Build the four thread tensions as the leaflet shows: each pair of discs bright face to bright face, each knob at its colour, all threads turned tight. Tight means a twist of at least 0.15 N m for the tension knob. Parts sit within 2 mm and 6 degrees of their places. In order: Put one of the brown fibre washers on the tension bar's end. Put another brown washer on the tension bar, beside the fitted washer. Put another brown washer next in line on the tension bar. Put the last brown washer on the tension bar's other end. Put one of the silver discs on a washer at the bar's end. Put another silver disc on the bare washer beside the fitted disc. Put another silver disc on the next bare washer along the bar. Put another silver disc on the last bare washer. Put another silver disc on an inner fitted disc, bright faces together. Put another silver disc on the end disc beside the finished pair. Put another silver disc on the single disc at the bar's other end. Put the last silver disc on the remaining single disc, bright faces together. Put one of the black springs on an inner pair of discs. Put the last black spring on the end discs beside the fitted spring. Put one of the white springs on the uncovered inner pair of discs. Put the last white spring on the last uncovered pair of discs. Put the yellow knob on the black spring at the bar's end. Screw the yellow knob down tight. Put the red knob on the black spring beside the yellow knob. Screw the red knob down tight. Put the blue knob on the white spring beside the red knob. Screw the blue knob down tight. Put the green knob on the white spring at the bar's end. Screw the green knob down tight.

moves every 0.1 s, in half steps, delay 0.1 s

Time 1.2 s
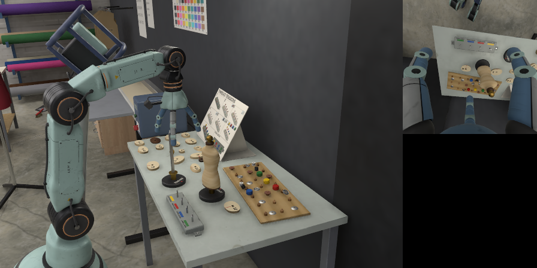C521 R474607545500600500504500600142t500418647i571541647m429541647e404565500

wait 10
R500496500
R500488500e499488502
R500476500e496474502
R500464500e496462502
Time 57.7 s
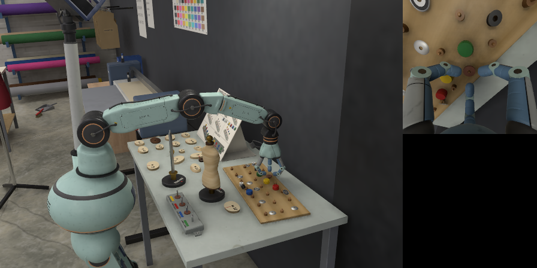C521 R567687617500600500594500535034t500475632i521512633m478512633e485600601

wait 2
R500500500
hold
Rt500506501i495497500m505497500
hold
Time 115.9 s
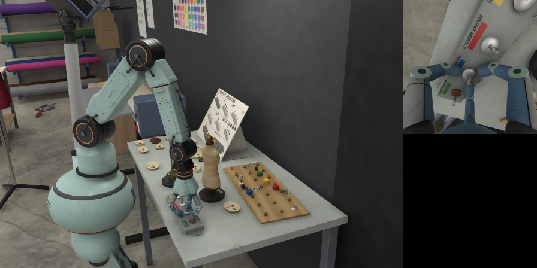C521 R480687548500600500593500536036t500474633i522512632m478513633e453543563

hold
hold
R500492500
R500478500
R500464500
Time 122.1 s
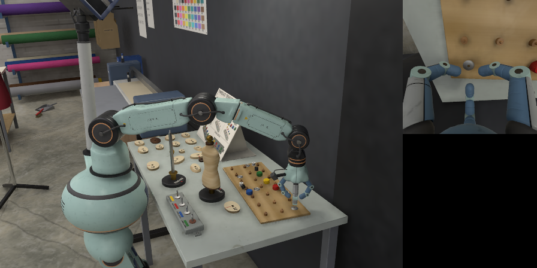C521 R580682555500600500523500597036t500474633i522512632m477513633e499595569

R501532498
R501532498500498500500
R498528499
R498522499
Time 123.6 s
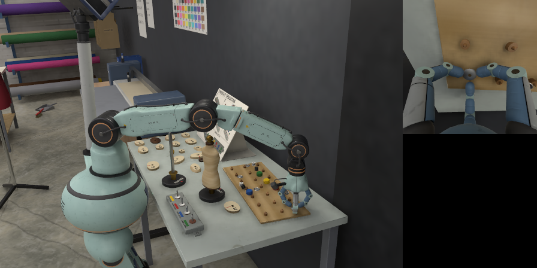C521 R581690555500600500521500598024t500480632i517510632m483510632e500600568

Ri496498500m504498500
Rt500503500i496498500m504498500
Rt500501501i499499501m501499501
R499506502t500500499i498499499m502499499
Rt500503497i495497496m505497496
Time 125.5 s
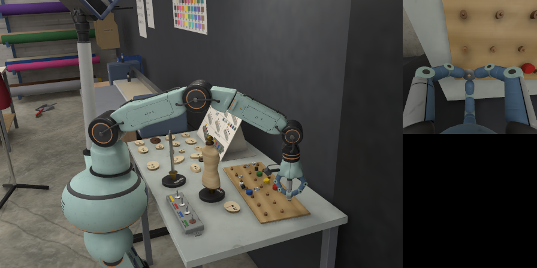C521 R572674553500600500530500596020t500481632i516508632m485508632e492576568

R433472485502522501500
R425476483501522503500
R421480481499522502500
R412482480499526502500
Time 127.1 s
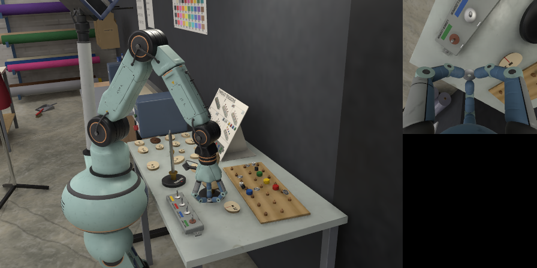C521 R495669534500600501589500545020t500481632i516508632m485508632e455535561

R449528489500514500500
R461530492500510500500
R473532494499508502500
R486526497
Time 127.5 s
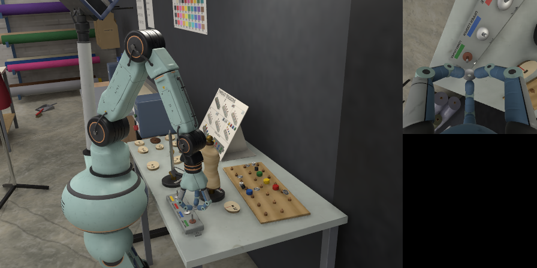C521 R487675532500600500593500537020t500481632i516508632m485508632e455537557

R496520500
R499512502
R500506500
hold
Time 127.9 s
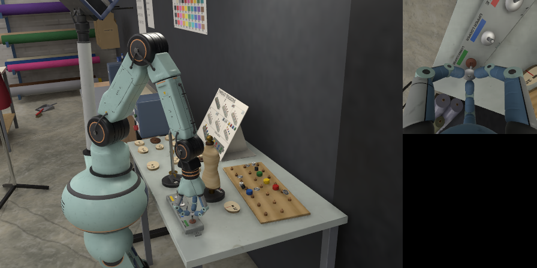C521 R486678532500600500593500537020t500481632i516508632m485508632e457538556

hold
R500500500
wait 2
R499500506
R497500510
R498500508
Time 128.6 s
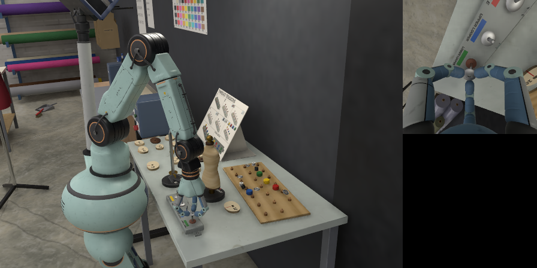C521 R486679533500600500593500537020t500481632i516508632m485508632e457538557

R498500503
R499500502
hold
hold
R500502500
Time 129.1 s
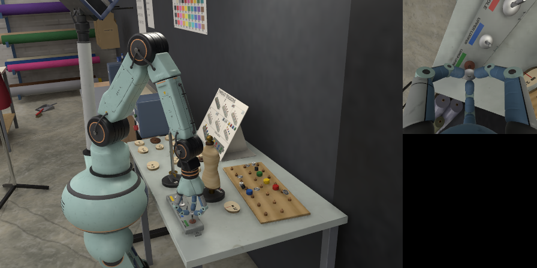C521 R485679534500600500593500537020t500481632i516508632m485508632e457538557

R500506500
R500508500
R500506500
R500506500
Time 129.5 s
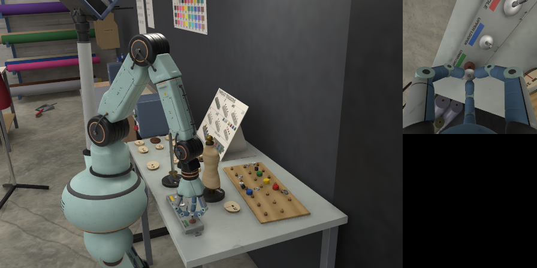C521 R485680534500600500593500537020t500481632i516508632m485508632e458539556

R500506500
R500506500
R500504500
hold
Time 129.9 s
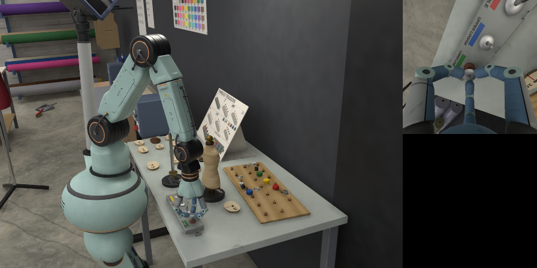C521 R485681534500600500593500537020t500481632i516508632m485508632e458539556

R500502500
hold
hold
R500504500
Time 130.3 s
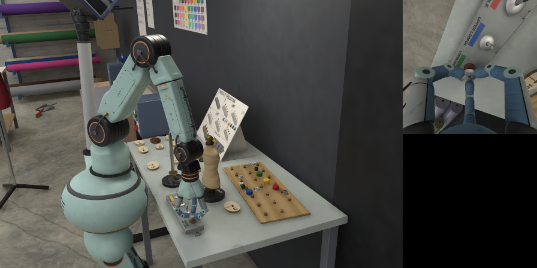C521 R485681534500600500593500537020t500481632i516508632m485508632e459540556

R500508500
R500510500
R500510500
hold
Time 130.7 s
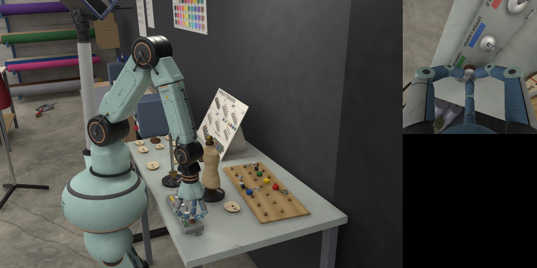C521 R485683534500600500593500537020t500481632i516508632m485508632e460541555

hold
hold
R500508500
R500514500
R500514500
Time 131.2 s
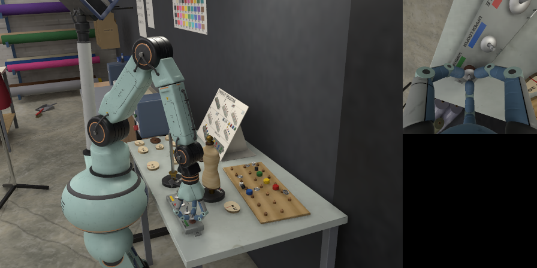C521 R485685534500600500593500537020t500481632i516508632m485508632e461542554

R500510500
R500508500
hold
R500502500
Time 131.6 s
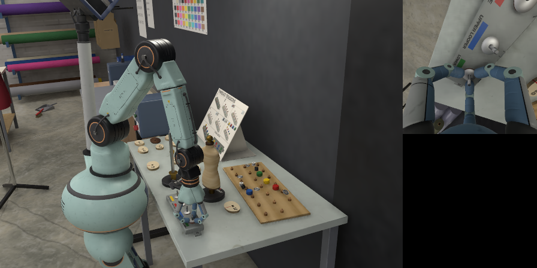C521 R485687534500600500593500537020t500481632i516508632m485508632e462543553

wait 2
Rt500504498i494498497m505497497
Rt500501499i498499499m502499499
Rt500499500i501501500m499501500
Rt500496500i503502500m497502500
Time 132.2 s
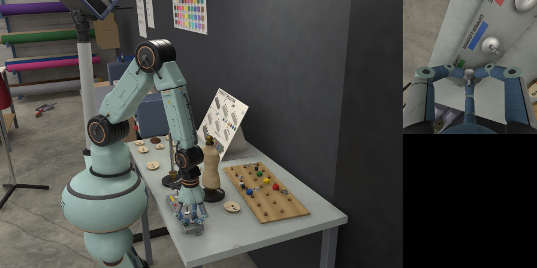C521 R485687534500600500593500537021t500480632i516508632m485509632e462543553

Rt500494501i505503500m495503500
Rt500495500i506504500m494503500
Rt500497500m495503500
Rm497502501
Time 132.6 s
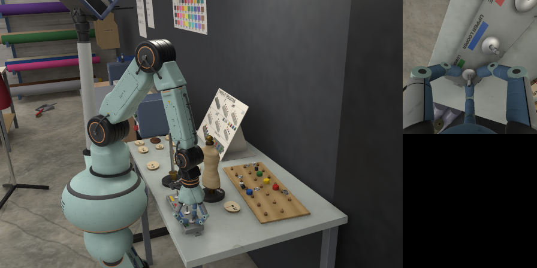C521 R485687534500600500593500537033t500475632i521512632m479512632e462543553

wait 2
R500498500
R500484500i500500501
R500470500
R502460501
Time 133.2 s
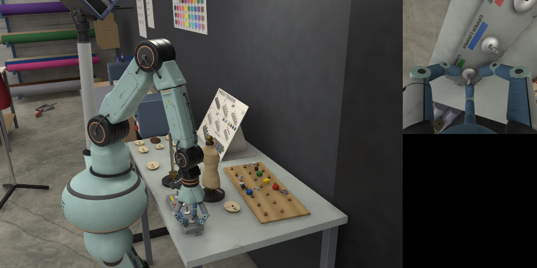C521 R485684534500600500593500537036t500474632i522513633m477513633e460541555

R506456501
R524458507
R545462514
R568460522
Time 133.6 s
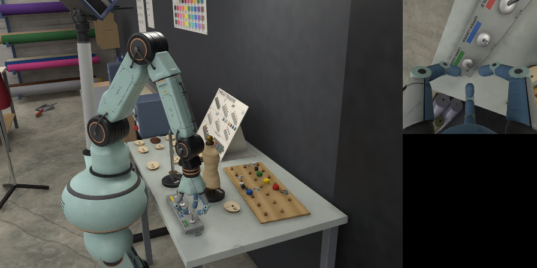C521 R489675535500600500593500537036t500474632i522513633m477513633e456537560

R588458527
R601462529
R609470532501498498500
R612484533
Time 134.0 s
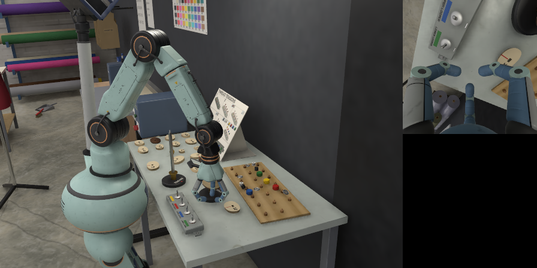C521 R508667541499600500593501537036t500474632i522513633m477513633e460538566

R614494539501498498500
R613500548501496498500
R614502555
R612502561501496498500
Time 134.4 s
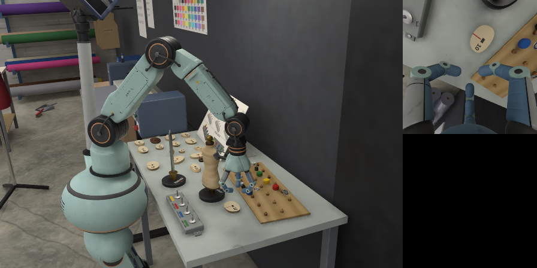C521 R536665553500600500592500539036t500474632i522513633m477513633e472547570

R610502565
R601510566501496498500
R595520568
R592530566
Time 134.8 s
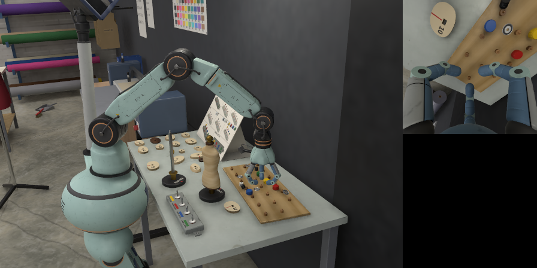C521 R558667568499600500591501542036t500474632i522513633m477513633e485561576

R586538560499498497500
R573540550
R560538541
R545534530
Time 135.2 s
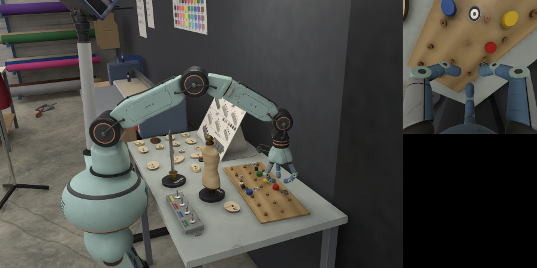C521 R574675580499600500590501543036t500474632i522513633m477513633e495579582

R531530518
R517524510
R505520503
R502512501
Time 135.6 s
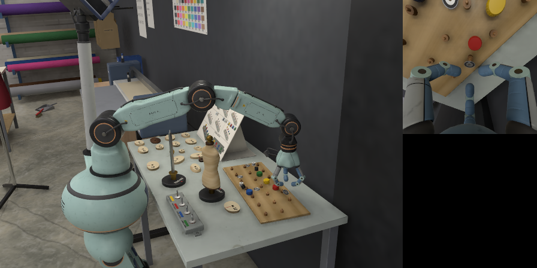C521 R579680582500600500590500543036t500474632i522513633m477513633e498587583

R500506500
R500502500
hold
hold
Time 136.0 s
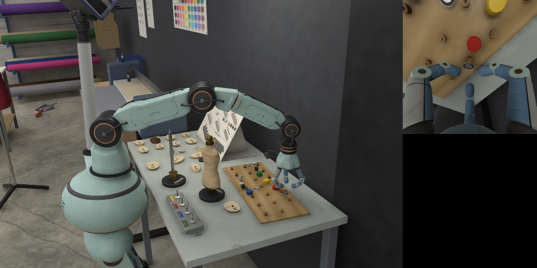C521 R579681582500600500590500543036t500474632i522513633m477513633e498587583

R498506499500512500500t500501501m501500500
R498514499500524500500
R498516499500528500500t500501500
R498514499500526500500
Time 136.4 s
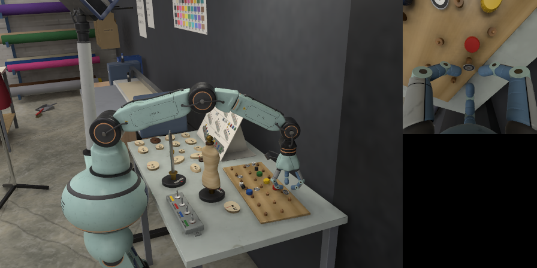C521 R578683582500600500596500530035t500475633i522513633m478513633e498588583

R498518499500516500500
R498522499
R500522500
R500518500
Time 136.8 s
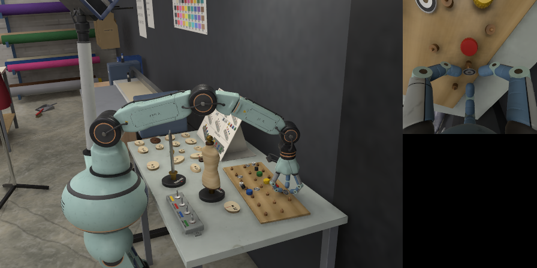C521 R578688582500600500597500523034t500475633i522513633m478513633e499591583

R500514500
R500508500
R499504497
R498502492
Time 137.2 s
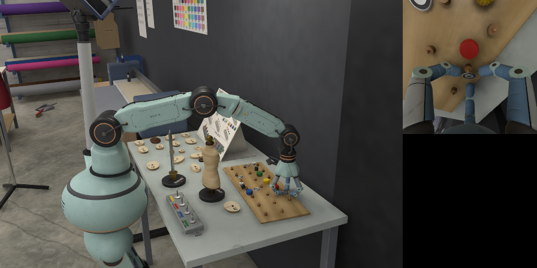C521 R578690582500600500597500523034t500475633i522513633m478513633e499592583

R496500491
R498500492i499500500
R499500493
R498500495
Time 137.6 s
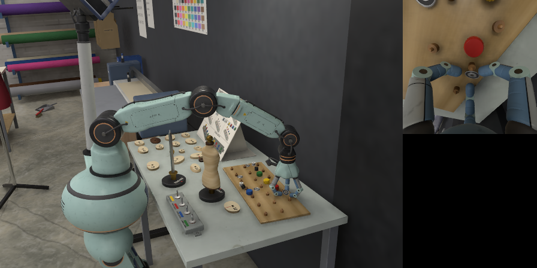C521 R578690580500600500597500523034t500475633i522513633m478513633e499591582

R498500495i500499500
hold
R500498500
R502492505
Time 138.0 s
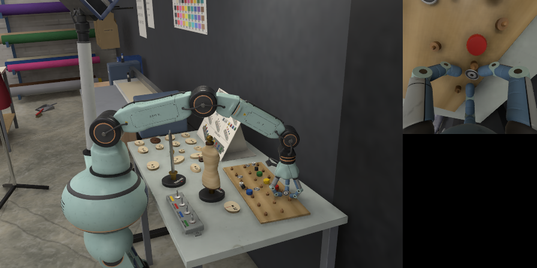C521 R577689579500600500597500523034t500475633i522512633m478513633e499591582

R502484505
R501476503
R500472500
R500472500
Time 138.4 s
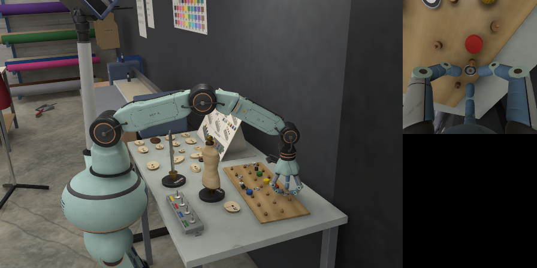C521 R578684580500600500597500523034t500475633i522512633m478513633e498588582

R500478500
R500484500
R500492500
R500496500
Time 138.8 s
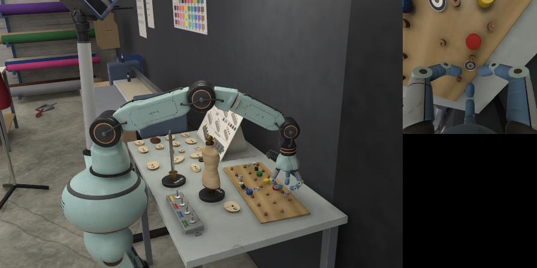C521 R578681580500600500597500523034t500475633i522512633m478513633e497586582

hold
hold
hold
R501512503t500499500i501501500m499500500
R501524503
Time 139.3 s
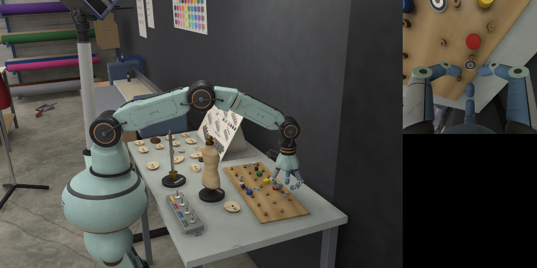C521 R578683580500600500597500523035t500475633i522512633m478513633e498586582

R501530503
R501532503
R502528501
R500522500
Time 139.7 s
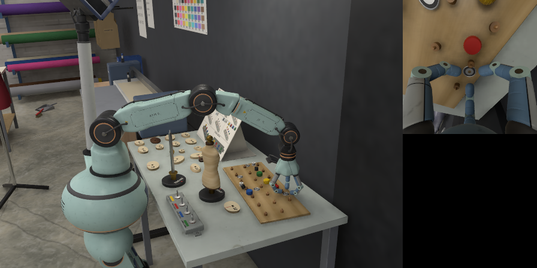C521 R578688581500600500597500523036t500474633i523513633m477513633e499591582

R500514500
R500508500
R500506500
hold
hold
